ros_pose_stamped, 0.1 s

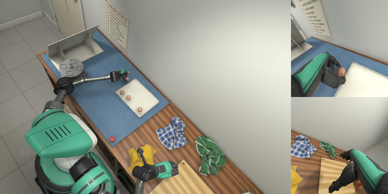R 379 -388 304, 21 -10 -97, 88 -41 24, 96, tips 15 -12 123, 21 106 124, 4 106 125, -13 107 122, -28 104 102. L 683 289 98, 36 -25 -90, -58 -81 -1, 20, tips 15 -22 124, 15 -69 126, 6 -44 64, -10 -41 58, -21 -41 52. Base. Camera 67 -382 1354, 42 31 -85, 74 -66 13
right_pose: {position: {x: 0.3785, y: -0.3875, z: 0.3043}, orientation: {x: 0.837, y: 0.534, z: 0.062, w: 0.102}}
right_gripper: {position: 0.0960}
right_thumb: {thumb_x: 0.0150, thumb_y: -0.0120, thumb_z: 0.1231}
right_index: {index_x: 0.0211, index_y: 0.1057, index_z: 0.1242}
right_middle: {middle_x: 0.0040, middle_y: 0.1062, middle_z: 0.1253}
right_ring: {ring_x: -0.0125, ring_y: 0.1067, ring_z: 0.1216}
right_little: {little_x: -0.0281, little_y: 0.1044, little_z: 0.1022}
left_pose: {position: {x: 0.6828, y: 0.2893, z: 0.0980}, orientation: {x: 0.928, y: -0.299, z: 0.212, w: 0.065}}
left_gripper: {position: 0.0200}
left_thumb: {thumb_x: 0.0150, thumb_y: -0.0216, thumb_z: 0.1245}
left_index: {index_x: 0.0152, index_y: -0.0690, index_z: 0.1256}
left_middle: {middle_x: 0.0064, middle_y: -0.0442, middle_z: 0.0643}
left_ring: {ring_x: -0.0097, ring_y: -0.0412, ring_z: 0.0579}
left_little: {little_x: -0.0214, little_y: -0.0408, little_z: 0.0523}
base: {forward: 0.0000, left: 0.0000, turn_left: 0.000}

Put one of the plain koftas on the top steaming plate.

right_pose: {position: {x: 0.3782, y: -0.3873, z: 0.3039}, orientation: {x: 0.837, y: 0.534, z: 0.062, w: 0.102}}
right_thumb: {thumb_x: 0.0149, thumb_y: -0.0119, thumb_z: 0.1231}
left_pose: {position: {x: 0.6284, y: 0.3333, z: 0.1146}, orientation: {x: 0.940, y: -0.261, z: 0.212, w: 0.062}}
left_gripper: {position: 0.0045}
left_thumb: {thumb_x: 0.0150, thumb_y: -0.0316, thumb_z: 0.1225}
left_index: {index_x: 0.0162, index_y: -0.0600, index_z: 0.1236}
left_middle: {middle_x: 0.0064, middle_y: -0.0445, middle_z: 0.0643}
left_ring: {ring_x: -0.0105, ring_y: -0.0424, ring_z: 0.0576}
left_little: {little_x: -0.0214, little_y: -0.0418, little_z: 0.0513}
base: {forward: -0.0002, left: 0.0001, turn_left: 0.000}
